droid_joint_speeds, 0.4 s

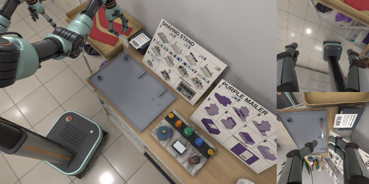R joints 41 -10 56 -25 -102 21, 604 -213 247, -6 -29 -95, 95 -30 3, 26, tips 0 -22 145, 12 21 146, -12 21 147. L joints 14 -1 92 -1 -106 90, 491 232 200, 0 0 -100, 0 -100 0, 126, tips 0 75 145, 12 -74 147, -12 -74 147. Torso joints 930. Base. Camera 21 -637 1032, 36 20 -91, 47 -88 0

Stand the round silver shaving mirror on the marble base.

[-0.02, 0.04, -0.12, 0.05, 0.14, 0.02, 0.79, 0.000, 0.000, 0.000, 0.000, 0.000, 0.000, 0.000, 0.000, 0.000, 0.00, 0.00, 0.00, 0.00, 0.00, 0.00, 0.00, 0.000, 0.000, 0.000, 0.000, 0.000, 0.000, 0.000, 0.000, 0.000, 0.000, 0.000, 0.000, 0.000]
